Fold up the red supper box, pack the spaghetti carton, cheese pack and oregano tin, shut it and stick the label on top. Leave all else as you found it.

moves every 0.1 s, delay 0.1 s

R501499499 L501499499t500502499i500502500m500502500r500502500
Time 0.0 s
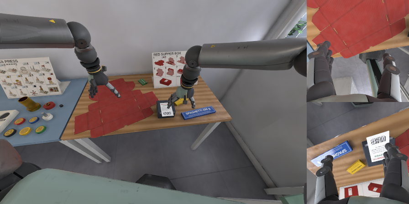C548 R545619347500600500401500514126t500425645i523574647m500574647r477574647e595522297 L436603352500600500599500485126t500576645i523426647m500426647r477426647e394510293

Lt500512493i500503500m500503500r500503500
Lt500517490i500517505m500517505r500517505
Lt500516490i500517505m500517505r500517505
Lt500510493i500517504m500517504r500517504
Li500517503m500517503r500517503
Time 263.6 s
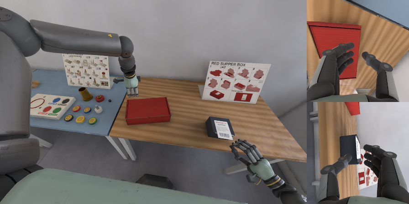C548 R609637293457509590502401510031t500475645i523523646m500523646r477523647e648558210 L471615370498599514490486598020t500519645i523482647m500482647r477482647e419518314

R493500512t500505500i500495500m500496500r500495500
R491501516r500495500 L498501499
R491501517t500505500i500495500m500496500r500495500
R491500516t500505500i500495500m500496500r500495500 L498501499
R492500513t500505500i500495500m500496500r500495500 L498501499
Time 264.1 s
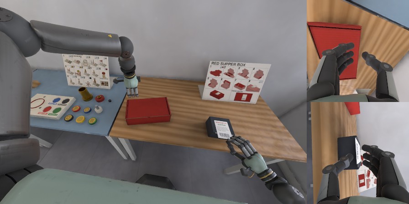C548 R606638299457508590502401510022t500479645i523518646m500520646r477518647e648560212 L471616370498599514490486598020t500519645i523482647m500482647r477482647e419518314

R494500508t500505500i500495500m500496500r500495500
R496499505t500505500i500495500m500496500r500494500 L498501499
Rt500505500i500495500m500496500r500494500
Rt500505500i500495500m500496500r500494500 L498501499
Rt500505500i500495500m500496500r500494500
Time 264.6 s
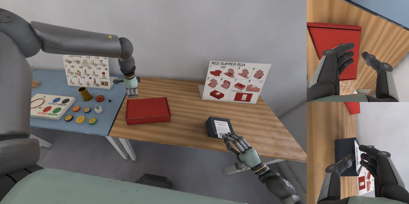C548 R604638304457508590502401510010t500486645i523511647m500514646r477510647e648562214 L470617370498599514490486598020t500519645i523482647m500482647r477482647e419518314

Rt500505500i500495500m500496500 L498501498
Rt500505500i500496500m500496500 L498501498
Ri500499500m500495500r500499499 L498501499
Rt500501499m500495500
Rt500503499i500497499m500500499r500496499 L498501499
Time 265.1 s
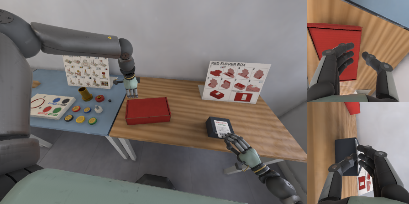C548 R604638304457508590502401510000t500491646i523507647m500508647r477507648e648562214 L470617370498599514490486598020t500519645i523482647m500482647r477482647e418519314

R499498498t500507497i500495498m500499499r500494498 L498501499
R498496496t500511495i500493497m500497498r500492497 L498501499
R498494493t500512494m500496498 L498501499
R498493491m500495498
R498492491r500493497 L499501499
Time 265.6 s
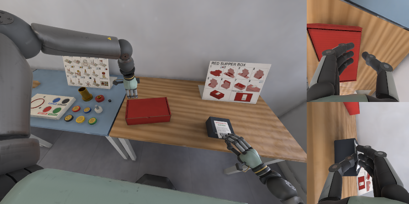C548 R604637303457508590502401510000t500493645i523505646m500507646r477505647e648561213 L469618369498599514490486598020t500519645i523482647m500482647r477482647e418519314

R497490490t500509496 L499501499
R497488489m500494498
R497484488t500508497i500497499m500493497r500496498
R497481488
R497480489
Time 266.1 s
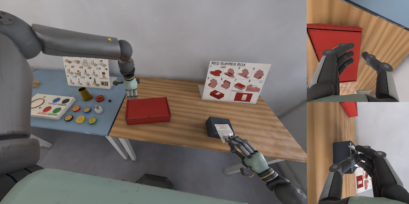C548 R603631297458509590502401511000t500494644i523504646m500508646r477502646e648554208 L469619369498599514490486598020t500519645i523482647m500482647r477482647e418519314

R495478490t500506497i500497499m500493497r500498499
R490478494500499500500t500505498i500498499m500494497r500499500
R478485506500497500500
R467491519500496500500
R460494528499496500500m500493497
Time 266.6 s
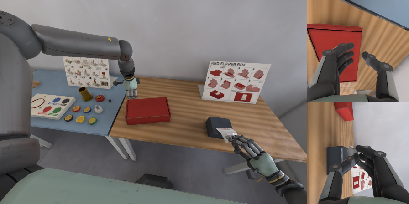C548 R598621295456509589502401511000t500494644i523504646m500508646r477503646e647546202 L469619370498599514490486598020t500519645i523482647m500482647r477482647e418520315

R457496530498496500500
R456496530499495500500t500506497i500498499m500492496r500498499
R455496530499495499500t500507496i500497499
R456496530499496499500t500508496m500491496r500497499
R455496530499496500500
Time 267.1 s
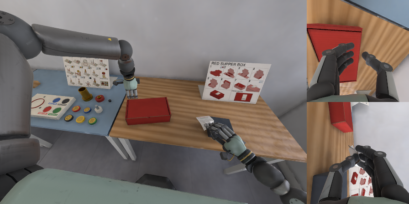C548 R575619311449510585501401513000t500494644i523504646m500508646r477503646e649557212 L469619369498599514490486598020t500519645i523482647m500482647r477482647e418519314

R456497530498496500500e498526538
R455497531498495500500r500499499
R457496530499495500500
R457496530499496500500
R456496531499496499500m500490495
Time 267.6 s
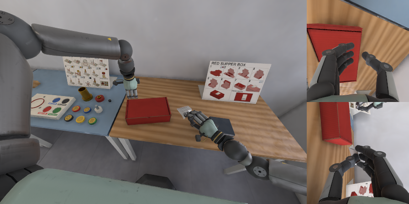C548 R550617328442512580500401515000t500495644i523503646m500508646r477501646e647572233 L469619369498599514490486598020t500519645i523482647m500482647r477482647e418519314

R456497529498496499500e483517546
R455497527498496500500e479515547
R455498523498497500500e477514543
R453499517498498500500m500489495r500500501e474514542
R453501511497498499500
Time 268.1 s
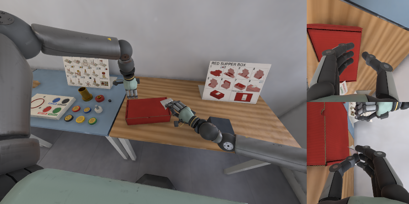C548 R525616344436514576499402518000t500495644i523503646m500508646r477501645e636582257 L470619369498599514490486598020t500519645i523482647m500482647r477482647e418519314

R453503505496499499500
R457503502496500500500
R469502499497500500500
R482501499
R493500499
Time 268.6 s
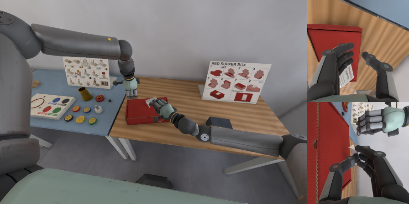C548 R502618348435519573498403524000t500495644i523502646m500508646r477502646e622590273 L470619369498599514490486598020t500519645i523482647m500482647r477482647e418519314

R498499498
hold
hold
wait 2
R501499499
R502500499
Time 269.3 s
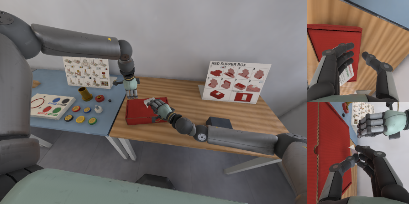C548 R500618348435520573498403524000t500495644i523502646m500508646r477502646e621591274 L470619369498599514490486598020t500519645i523482647m500482647r477482647e418519314

Rt500507497i500499500
hold
hold
R500500499499502502500
R500501499499504504500 L501499499
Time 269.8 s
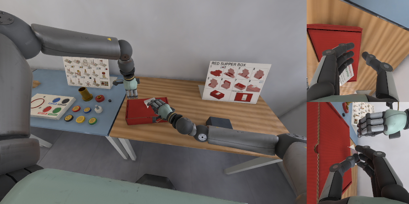C548 R501618348435520573498403524000t500495644i523503646m500508646r477502646e621590274 L470619369498599514490486598020t500519645i523482647m500482647r477482647e418519314

R500502499499506508500e492513498 L504499499
R501503499498509511500 L511499499
R501506498497509510500 L525500501
R501507499497508508500 L537502502
R501508499497505504500 L542506502
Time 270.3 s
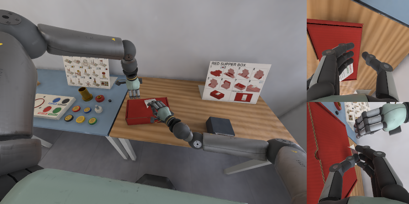C548 R501620348442514580515405527000t500495644i523503646m500508646r477502646e617599272 L475619370498599514490486598020t500519645i523482647m500482647r477482647e423520316

R500509498496502501500 L540510501
R500508497495500500500 L531516500
R500507496494500500500 L520521500
R500506496494500499500 L511521499
R499505496494500499500 L505518498e509509503
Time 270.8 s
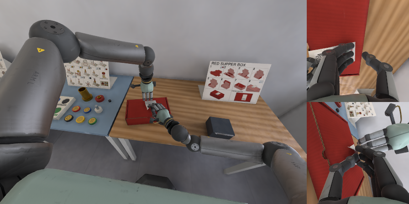C548 R501625347445519581520408535000t500495644i523503646m500508646r477502646e615601271 L493627371498599514490486598020t500519645i523482647m500482647r477482647e439526321

R499503496 L501513499
R500501497498500500500 L500508498
R500501498 L499505497
R499500499498500500500i500499500r500496498 L499504496i500499500
R499501499497500499500e501494505 L500504493
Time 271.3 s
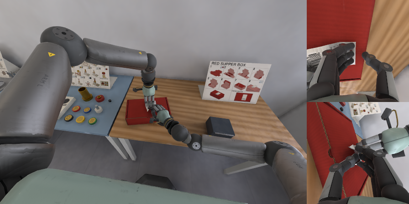C548 R502627346445525580519411540000t500494644i523503646m500508646r477502647e616600271 L495632371498599514490486598019t500519645i523484646m500483646r477484646e441528322

R500501499497500499500 L500504491i500497501r500497501
R500502499497500500500 L500504490m500496501
R500501500497500500500 L499504490i500495502m500495502r500494502
R500501500 L499504492
R500501501499500500500 L499504494i500494502m500494502r500493502
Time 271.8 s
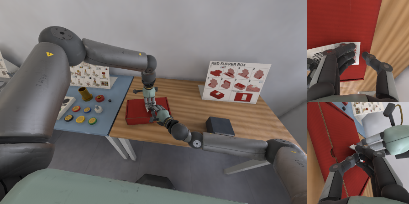C548 R501628346446529579519413546000t500494644i523503647m500508646r477500646e617598272 L496633368499599515490485598017t500519645i523485645m500485645r477486645e440528322

Li500493502r500492502
Li500492503m500493503r500491503
Lm500492503
R499501500 Li500492503m500492503r500491503
Rt500505498m500491496r500499499 Li500492503m500492503
Rt500502500i500499500m500497499 Li500491502m500491503r500491503
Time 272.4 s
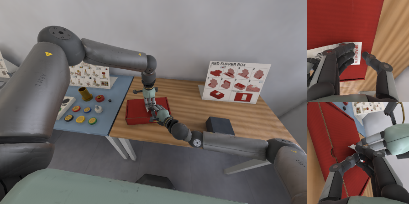C548 R501628346446530578519413546000t500495644i523503647m500508646r477500646e617598273 L496633367499599515490485598018t500519645i523484646m500484646r477483646e440528322

R500501499t500499500i500501500m500501500r500501500
Li500491502
R500501498t500498500i500501500 Lr500491503
R501500496i500502500m500501500r500502500 Lm500491502
R502499493t500495500i500504499m500503499r500504500
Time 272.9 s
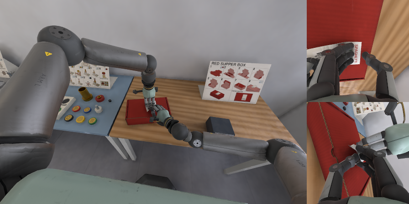C548 R502628346446530578519413546000t500494644i523504647m500510646r477501646e617598272 L496632367499599515490485598019t500519645i523481646m500483647r477482647e440528322

R503498488t500490501i500509500m500507500r500510501 Lm500492502
R504497484t500486500i500512500m500510500r500514501 Li500496502
R505497481500499500500t500483499i500513500m500511500r500515500 Li500499502r500496502
R506497480501498499500t500482497i500512500m500511500r500514500 Li500502501m500499501r500499501
R510495486505496499500t500488499i500512500m500512500r500513500 Li500503500m500501500r500501500
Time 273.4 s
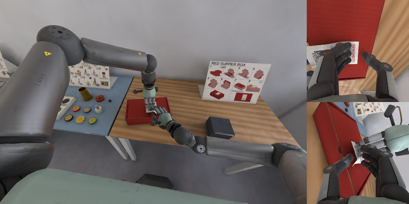C548 R504628339445530578518413546025t500478645i523517646m500521646r477516646e620599269 L496632366499599513490486599026t500520645i523476648m500476648r477476648e440528322

R513495492508493498500t500491500i500512500m500512500r500512500e518487488 L497508500i500504500m500501500r500501500
R518495496511490497500t500492501i500512500m500512500r500512500e522481487 L497507497i500504500m500502500r500502500
R522494499513489497500t500491501i500511500m500512500r500512500e523479484 L498507493i500504500
R529493501514489497500i500508500m500508500 L498506484i500503500m500501500r500501500
R537490503514489497500m500503500 L499505475i500501500m500499501r500499501
